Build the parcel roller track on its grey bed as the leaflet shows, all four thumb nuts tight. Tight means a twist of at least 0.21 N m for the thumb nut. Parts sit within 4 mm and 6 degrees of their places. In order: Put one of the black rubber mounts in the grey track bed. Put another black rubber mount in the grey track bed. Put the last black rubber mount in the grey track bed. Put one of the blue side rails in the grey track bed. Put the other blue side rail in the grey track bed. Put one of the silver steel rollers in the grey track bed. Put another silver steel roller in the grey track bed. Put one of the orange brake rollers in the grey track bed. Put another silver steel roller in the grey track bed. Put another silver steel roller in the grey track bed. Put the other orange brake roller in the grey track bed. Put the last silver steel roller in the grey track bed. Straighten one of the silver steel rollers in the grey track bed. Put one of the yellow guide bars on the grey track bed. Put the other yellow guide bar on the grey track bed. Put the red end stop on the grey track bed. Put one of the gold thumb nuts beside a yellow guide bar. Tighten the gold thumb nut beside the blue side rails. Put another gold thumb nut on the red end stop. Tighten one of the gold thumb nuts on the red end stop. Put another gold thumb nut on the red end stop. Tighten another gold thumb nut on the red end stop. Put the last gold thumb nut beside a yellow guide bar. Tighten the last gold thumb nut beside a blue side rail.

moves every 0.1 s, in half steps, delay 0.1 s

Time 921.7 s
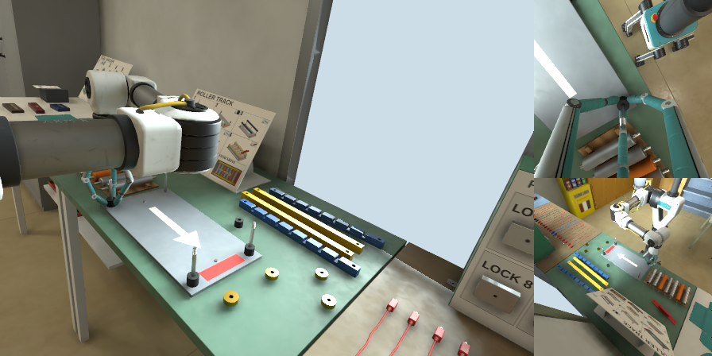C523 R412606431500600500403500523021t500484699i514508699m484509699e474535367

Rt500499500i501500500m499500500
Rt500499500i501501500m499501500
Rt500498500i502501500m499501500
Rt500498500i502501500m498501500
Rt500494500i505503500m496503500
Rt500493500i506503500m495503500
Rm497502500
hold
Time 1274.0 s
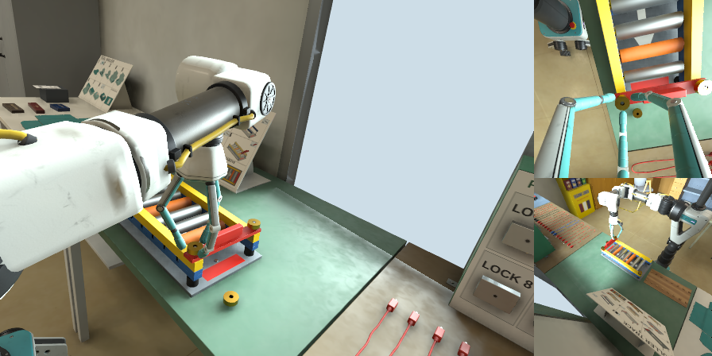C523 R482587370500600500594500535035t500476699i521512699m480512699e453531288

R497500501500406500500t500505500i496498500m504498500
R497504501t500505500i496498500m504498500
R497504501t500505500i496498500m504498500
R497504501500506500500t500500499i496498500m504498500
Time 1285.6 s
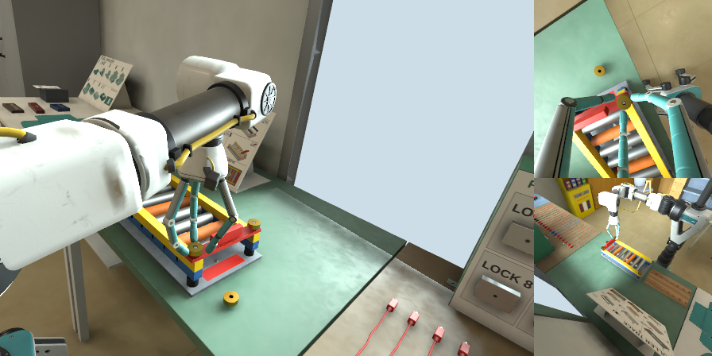C523 R482587370500600500400500496035t500476700i521512700m480512700e453530288

R496498500498370499500m499500500
R497496501498372499500
R497496501500372500500
R497498501500372500500
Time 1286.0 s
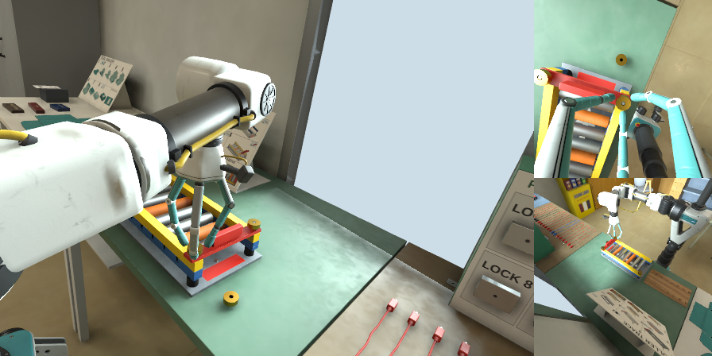C523 R482587370500600499434500425035t500476700i521512700m479512700e454531288

R497498501500370500500e497496493
R497496501500370500500
R497496501500370500500
R497498501500372500500
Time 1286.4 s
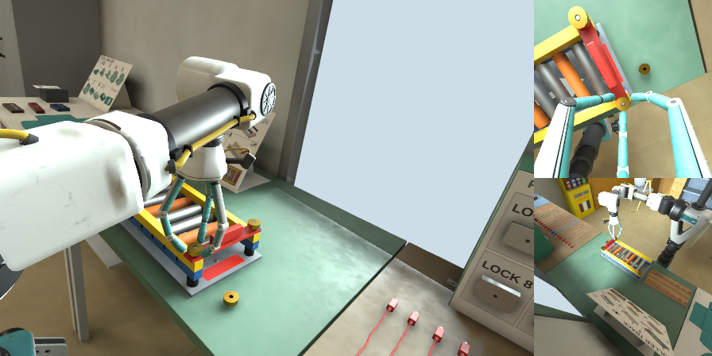C523 R482587370500600500507500400035t500476700i521512700m479512700e453530288

R497498501500378500500t500503500i497498500m503498500
R497502501500416500500t500505500i495497500m505497500
R496508500500458500500t500505500i495497500
R497508501t500505500i495497500m501500500
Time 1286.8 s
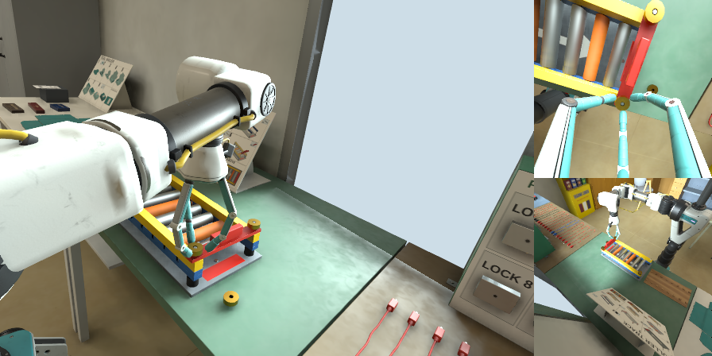C523 R482588370500600500566500425028t500480700i517510700m482511700e453531288

R497506501500504500500t500501500i495497500
R497502501500544500500t500507498i491495497m509494497
R497500501500586500500t500513495i485491493m518489493
R497498501501616498500t500515494i482489492m520487492
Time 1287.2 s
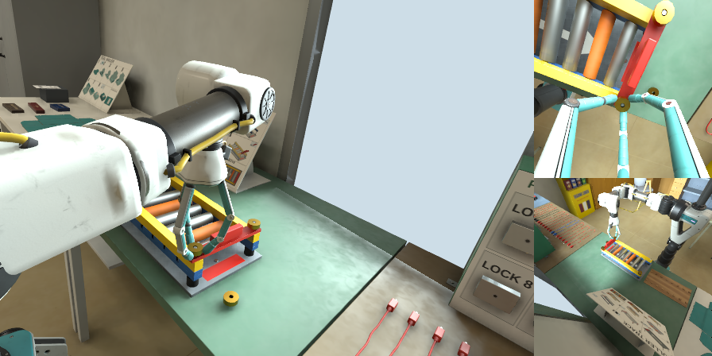C523 R482589370500600500556500417024t500482700i515509700m483511700e453531288

R497498501501626498500t500514495i483490493m517488493
R497498501501630498500t500513496m516487494
R497498501500630500500e499496495
R496498502500630500500
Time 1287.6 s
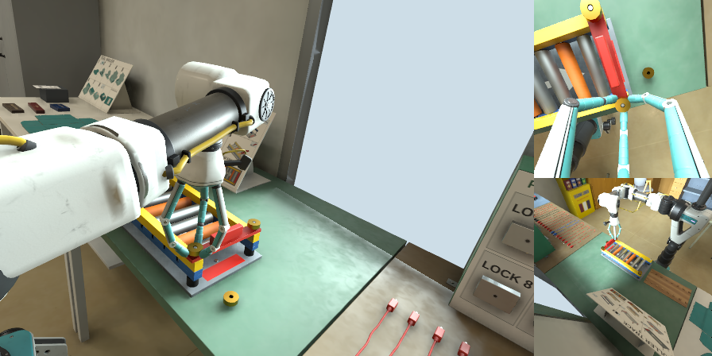C523 R482589370500600500483500401023t500483699i514509699m484511699e453531287

R496496502500630500500t500514496i482489493m517486493
R496498502501630498500
R498498503501628498500t500516495i479488491m519484492
R498498503501628498500t500517494i477487490m521482491
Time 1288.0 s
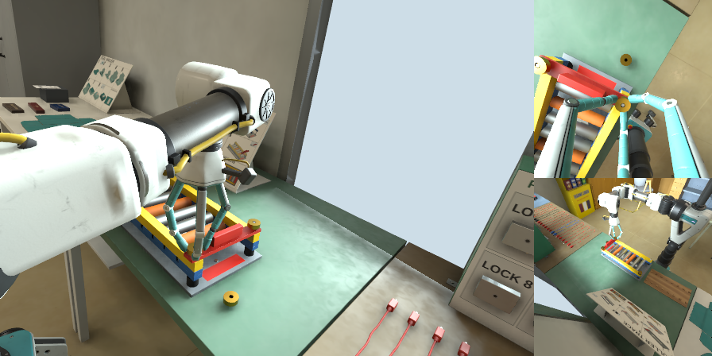C523 R482589370500600500417500444023t500483699i515509699m484511699e453531287

R498498503502630501500t500518494i476486489m522482490
R498498503502630501500
R498496503501630498500
R498498503501630498500e498494496
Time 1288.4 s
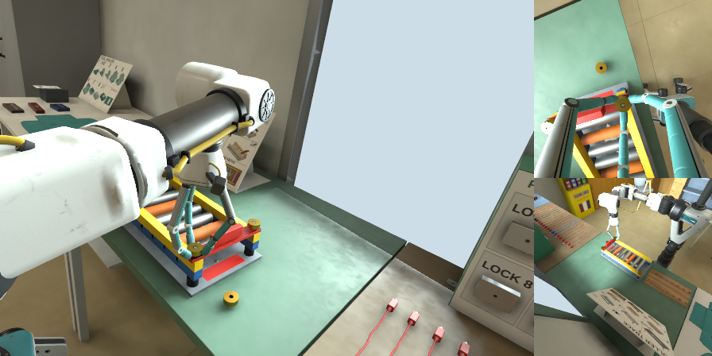C523 R481590370500600500402500520022t500483699i515509699m485511699e453531287

R500498504500630500500
R501498503500630500500
R501498503500628500500i475487489m520481490
R501498503501628498500
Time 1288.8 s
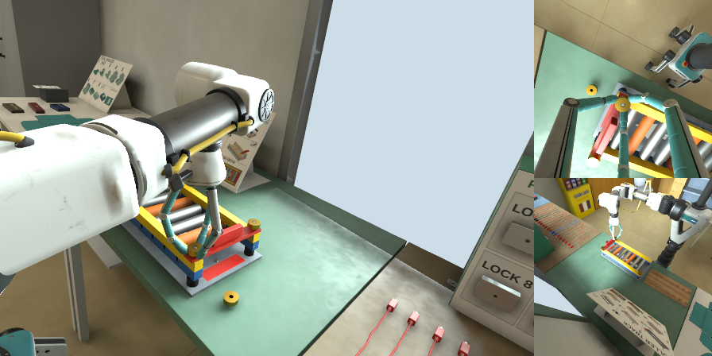C523 R481590370500600500446500584022t500482699i515509699m485511699e453531288

R499498502501622498500
R500498500500586500500i474489489m516480491
R500498500499544502500
hold
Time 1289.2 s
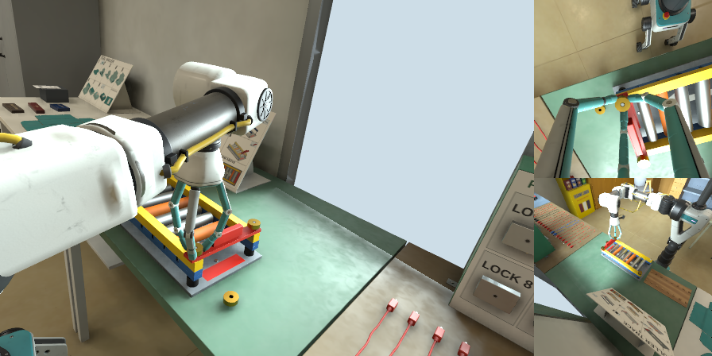C523 R481590370500600500508500600022t500482699i515508699m486510699e453531287

hold
hold
R500496500t500515496i481491493m514486494
R500494500t500505499i493497498m505495498
R500488500t500499500i501500500m499500500
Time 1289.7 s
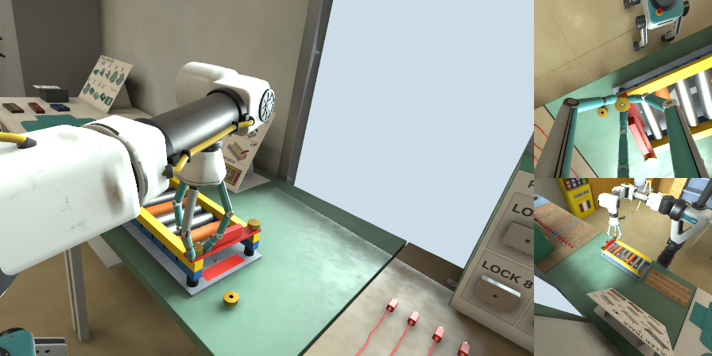C523 R481589370500600500511500599023t500481699i515508699m485510699e453531287

R500484500501492498500t500499500i501501500m499500500
R499484502501452498500t500498500i501501500m498500500
R497490501500408500500t500498500i501501500m498501500
R496496500498376499500t500497499i502500499m497502499
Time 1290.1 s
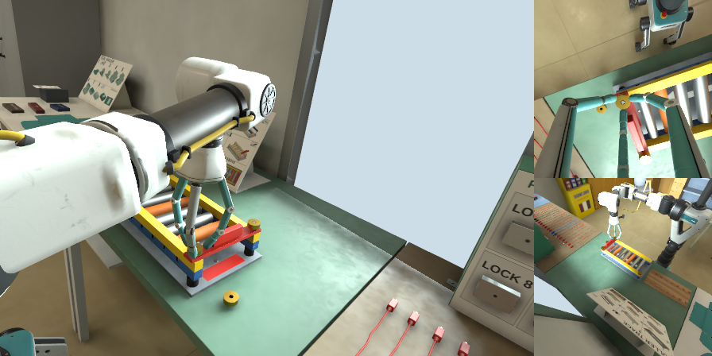C523 R482588370500600500486500599029t500478700i518511700m483511699e453531287

R497498501498366499500m498502500
R496498500498364499500t500500499m499501500
R496498500500364500500t500501500i501501500m499500500
R497496501500362500500m499500500
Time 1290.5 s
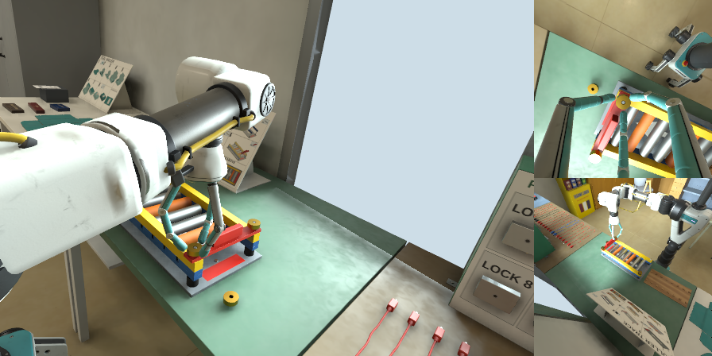C523 R482588370500600500417500556032t500477698i520510699m481512699e453531288

R497496501500362500500t500500501
R497498501498362499500t500499501
R497500501498370499500i501501500e499494495
R497504501500410500500
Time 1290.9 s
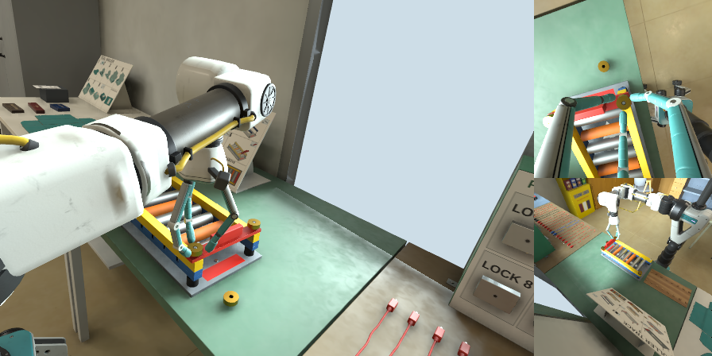C523 R482588370500600500403500476034t500477700i520511699m480512699e454531288

R497510501t500503500i498499501m501499501
R496510500500486500500t500505500i496498501m503498501
Rt500505500i496498500m503497500
Rt500505500i495497500m505497500
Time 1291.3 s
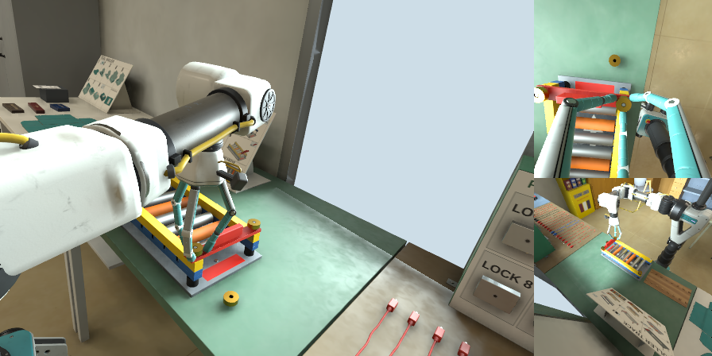C523 R482590370500600500410500457028t500481700i518510700m482510700e453531288

R497498501t500501500i498499500m505497500
Rt500502499i497499499m501499499
Rt500510496i487493495m511494495
Rt500517494i479488491m519489492
Ri478487491m520489492
hold
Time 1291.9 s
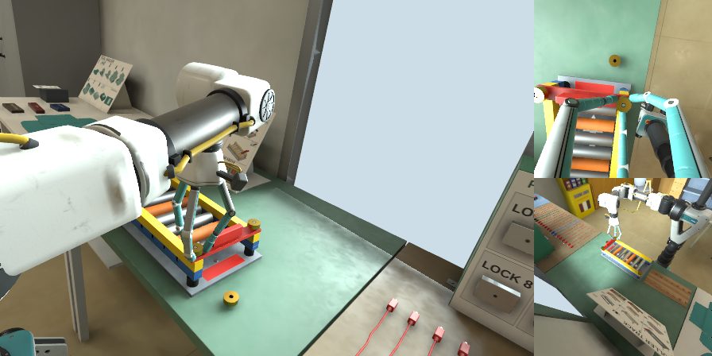C523 R482590370500600500410500457023t500483699i516509699m485509699e453531288

Ri480488493
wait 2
R497496501501520498500
R497496501501540498500
R497496501500552500500
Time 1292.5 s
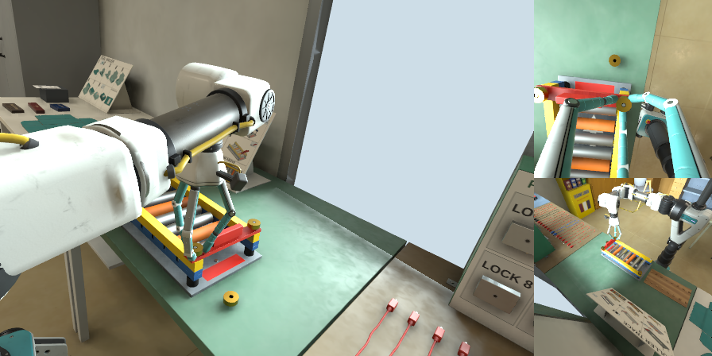C523 R482590370500600500407500462023t500483699i517508699m485510699e453531287

R497496501500556500500i479490492m517487493
R497496501500556500500i478493492m517485492
R497496501501556498500i476494492m516483492
R497496501500556500500t500517495i473494491m518480491
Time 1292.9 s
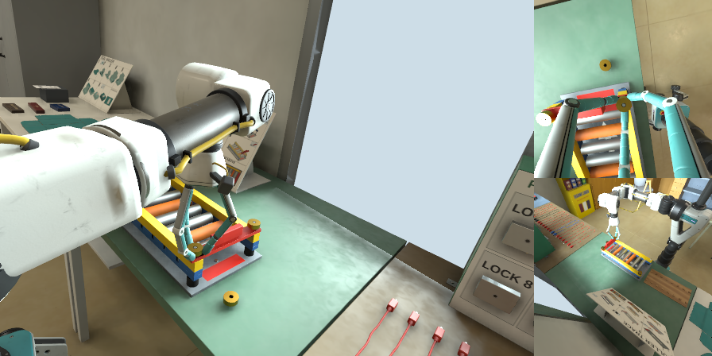C523 R482590370500600500400500496022t500484698i518505699m487512699e453531287

R497496501500556500500t500519494i470493489m521478489
R496496502500556500500t500520493i468493488m523476488
R496496502501554498500m522475488
R496496502501554498500i467494488
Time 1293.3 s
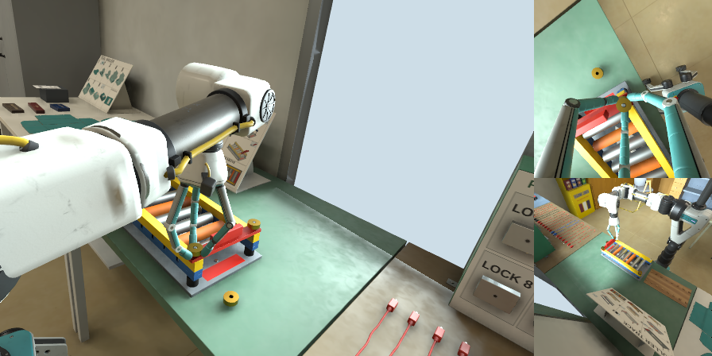C523 R482590370500600500405500530022t500484698i517505699m487512699e453531287

R496496502500556500500i467495488m521474488
R496496502500556500500
R496496502502556501500i466497488m520473488
R496496502502556501500
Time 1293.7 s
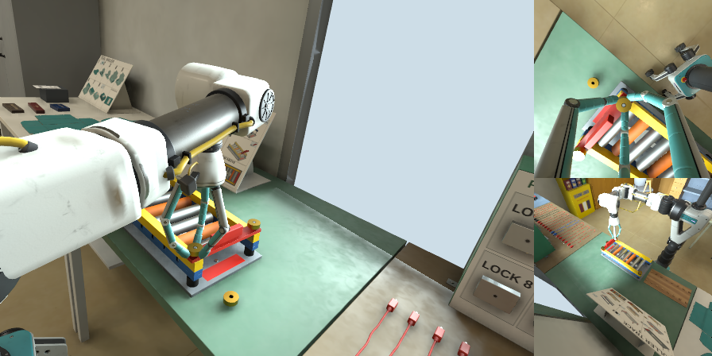C523 R482590370500600499420501560022t500484698i517505699m487512699e453531287

R498496503500554500500i465499488m519471488
R498496503500538500500
Ri465501488m519470487
hold
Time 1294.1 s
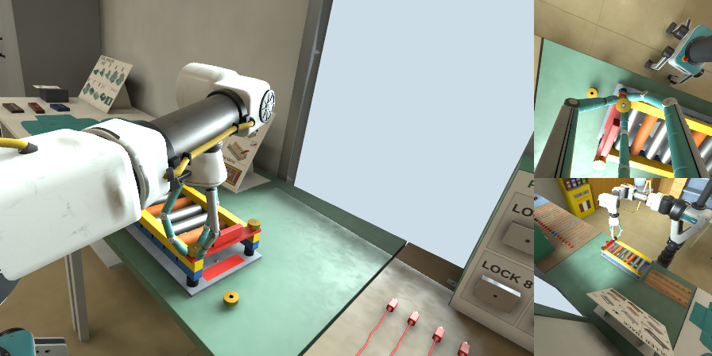C523 R481590370500600500440500580022t500484699i517505699m486512699e453532287

R498496503501502498500
Rt501520493i465503488m519469487
hold
R497498501500500500500
